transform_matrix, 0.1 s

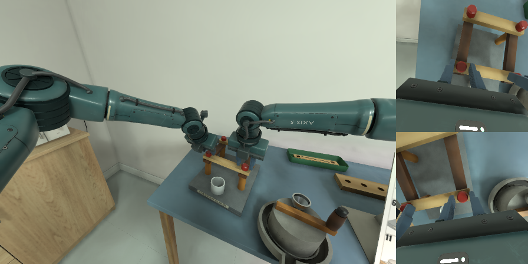R 527 -128 147, 23 -13 -96, -48 -88 0, 34. L 599 3 149, 50 -28 -82, -49 -87 0, 34. Base. Camera 120 7 476, 89 7 -45, 8 -100 0
right matrix: 0.844 -0.484 0.233 0.527 -0.467 -0.875 -0.127 -0.128 0.265 -0.001 -0.964 0.147; gripper: 0.034
left matrix: 0.714 -0.486 0.504 0.599 -0.400 -0.874 -0.276 0.003 0.574 -0.004 -0.819 0.149; gripper: 0.034
base: 0.000 0.000 0.000

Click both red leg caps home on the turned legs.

right matrix: 0.844 -0.483 0.233 0.527 -0.467 -0.875 -0.127 -0.128 0.265 -0.002 -0.964 0.142
left matrix: 0.714 -0.487 0.503 0.598 -0.400 -0.874 -0.276 0.003 0.574 -0.004 -0.819 0.144
